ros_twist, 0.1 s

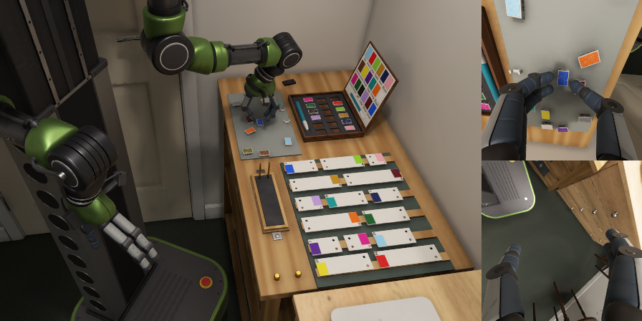R 179 -233 1024, 36 -4 -93, 93 -9 36, 126, tips 0 -75 146, 12 74 147, -12 74 147. L 222 425 862, 5 6 -100, -87 -49 -7, 24, tips 0 21 145, 12 -20 146, -12 -20 147. Base. Camera 536 -556 1708, -25 65 -71, 93 38 2

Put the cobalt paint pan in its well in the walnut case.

right_twist: {linear: {x: 0.000, y: 0.000, z: 0.000}, angular: {x: 0.00, y: 0.00, z: 0.00}}
right_gripper: {position: 0.126}
right_thumb: {thumb_x: 0.000, thumb_y: 0.000, thumb_z: 0.000}
right_index: {index_x: 0.000, index_y: 0.000, index_z: 0.000}
right_middle: {middle_x: 0.000, middle_y: 0.000, middle_z: 0.000}
left_twist: {linear: {x: 0.009, y: -0.004, z: -0.012}, angular: {x: -0.04, y: 0.03, z: 0.05}}
left_gripper: {position: 0.024}
left_thumb: {thumb_x: 0.000, thumb_y: 0.000, thumb_z: 0.000}
left_index: {index_x: 0.000, index_y: 0.000, index_z: 0.000}
left_middle: {middle_x: 0.000, middle_y: 0.000, middle_z: 0.000}
cmd_vel: {linear: {x: 0.000, y: 0.000}, angular: {z: 0.00}}
